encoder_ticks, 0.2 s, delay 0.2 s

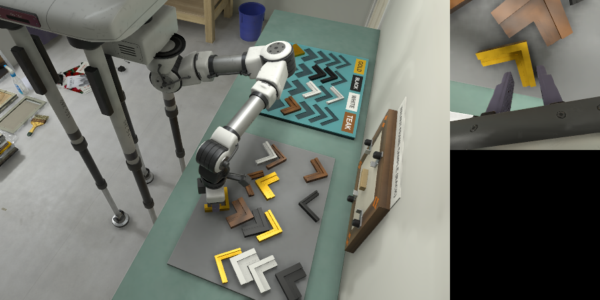R joints -15 106 91 121 77 81 -133, 524 -300 48, 0 0 -100, 46 -89 0, 35. Torso joints 600. Base. Camera 721 -730 896, -22 58 -79, 93 36 0
1883,3259,3084,3425,2919,2969,540,35,600,0,0,2048

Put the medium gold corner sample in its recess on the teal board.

1889,3243,3117,3430,2949,2949,533,35,600,0,0,2048
